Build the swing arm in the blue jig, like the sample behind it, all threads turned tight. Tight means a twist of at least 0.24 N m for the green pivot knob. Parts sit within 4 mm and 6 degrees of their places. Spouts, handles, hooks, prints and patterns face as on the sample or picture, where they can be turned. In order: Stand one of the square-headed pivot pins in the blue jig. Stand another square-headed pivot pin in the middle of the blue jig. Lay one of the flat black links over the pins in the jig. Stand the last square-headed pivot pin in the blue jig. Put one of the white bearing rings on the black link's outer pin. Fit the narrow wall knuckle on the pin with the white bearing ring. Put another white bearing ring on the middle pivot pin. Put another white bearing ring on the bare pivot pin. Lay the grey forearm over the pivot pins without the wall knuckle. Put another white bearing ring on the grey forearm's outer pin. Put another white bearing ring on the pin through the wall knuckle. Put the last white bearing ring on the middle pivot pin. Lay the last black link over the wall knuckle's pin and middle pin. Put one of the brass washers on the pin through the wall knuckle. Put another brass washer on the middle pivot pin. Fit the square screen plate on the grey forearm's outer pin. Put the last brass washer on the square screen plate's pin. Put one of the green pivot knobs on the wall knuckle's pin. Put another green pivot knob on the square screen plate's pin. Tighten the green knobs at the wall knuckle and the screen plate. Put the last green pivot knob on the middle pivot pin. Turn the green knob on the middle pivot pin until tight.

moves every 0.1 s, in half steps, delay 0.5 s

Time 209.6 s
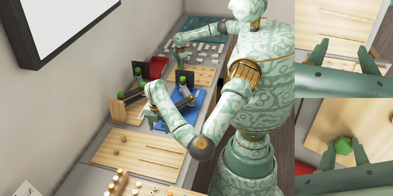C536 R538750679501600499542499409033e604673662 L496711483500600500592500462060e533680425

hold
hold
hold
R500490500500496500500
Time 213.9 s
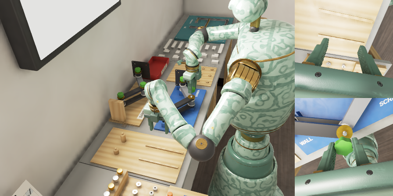C536 R542718563501600499558500581033e564670632 L496711483500600500592500462060e532680425

hold
R500508508
R498518516
R498526516
R498526510
R500522503
R500514500
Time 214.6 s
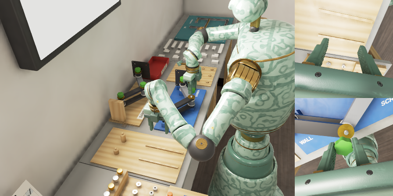C536 R542718563501600500558499582033e564670631 L496711483500600500592500462060e532680425

R501510499499500501500
R501508501
R501504501
hold
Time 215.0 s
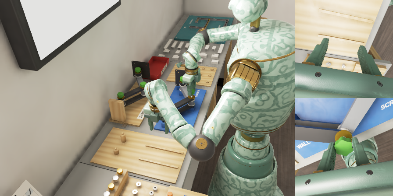C536 R541723566502600500558499582033e566674633 L496711483500600500592500462060e532680425

hold
R500500500500530500500
R500502500500564500500e496488501
R500502500500588500500
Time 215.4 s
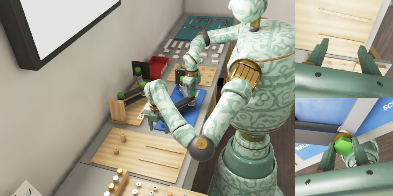C536 R541726566501600499558500581033e567676633 L496711483500600500592500462060e532680425

R500502500500602500500
R500502500500608500500e494476503
R501502501500608500500
R501502501500608500500
